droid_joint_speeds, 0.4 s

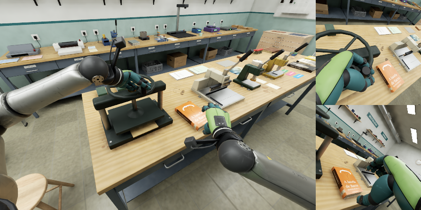R joints 59 35 -70 130 0 -81 70, 534 -32 208, 59 14 -79, 77 17 61, 73, tips 15 3 125, 21 90 126, 4 91 125, -12 91 122, -28 93 108. L joints 72 69 -55 123 64 -65 113, 551 223 307, 35 -72 -60, -80 -57 21, 4, tips 15 -37 124, 23 -56 125, 7 -57 126, -10 -40 66, -22 -39 59. Camera 131 28 583, 73 26 -63, 33 -94 0

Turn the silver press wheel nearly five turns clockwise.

[0.00, 0.00, 0.00, 0.00, 0.00, 0.00, 0.00, 0.24, 0.000, 0.000, 0.000, 0.000, 0.000, 0.000, 0.000, 0.000, 0.000, 0.000, 0.000, 0.000, 0.000, 0.000, 0.000, -0.04, 0.19, 0.04, 0.08, 0.11, 0.08, -0.06, 0.97, 0.000, 0.000, 0.000, 0.000, 0.000, 0.000, -0.002, 0.002, -0.003, 0.000, 0.000, 0.000, 0.000, 0.000, 0.000]
